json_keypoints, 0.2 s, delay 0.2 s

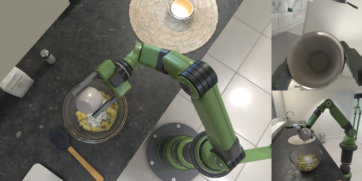R 206 402 241, -59 81 7, -73 -48 -49, 80. Camera 50 273 966, 23 -3 -97, -16 -99 0
{"arm": {"points": [276.4, 304.7, 232.3, 242.3, 425.8, 264.9, 170.0, 377.6, 216.5]}}

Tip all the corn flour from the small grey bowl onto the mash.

{"arm": {"points": [288.2, 288.2, 276.2, 251.2, 410.1, 268.1, 204.9, 361.3, 212.8]}}
